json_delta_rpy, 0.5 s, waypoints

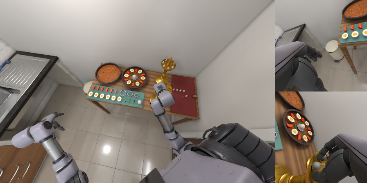R 373 -347 1094, 2 -38 -93, 98 -19 10, 15, tips 15 25 124, 22 67 125, 5 43 72, -11 41 63, -27 38 57. L 583 361 1063, -7 -3 -100, -99 11 7, 96, tips 15 12 123, 26 -105 124, 5 -106 125, -16 -106 122, -40 -102 103. Base. Camera 210 -35 1744, 35 -24 -90, -57 -82 0

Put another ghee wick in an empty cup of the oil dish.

{"right": {"position": {"x": 5.5, "y": -6.6, "z": 52.2}, "rotation": {"roll": -0.1, "pitch": -0.1, "yaw": -7.9}, "thumb": {"thumb_x": -0.1, "thumb_y": 0.2, "thumb_z": 0.0}, "index": {"index_x": -0.1, "index_y": 0.4, "index_z": -0.2}, "middle": {"middle_x": 0.0, "middle_y": 0.0, "middle_z": 1.7}, "ring": {"ring_x": 0.0, "ring_y": -1.0, "ring_z": 3.0}, "little": {"little_x": -0.1, "little_y": -0.5, "little_z": 2.3}}, "left": {"thumb": {"thumb_x": 0.0, "thumb_y": -0.1, "thumb_z": 0.0}}, "base": {"forward": 0.1, "left": -0.1, "turn_left": 0.0}}
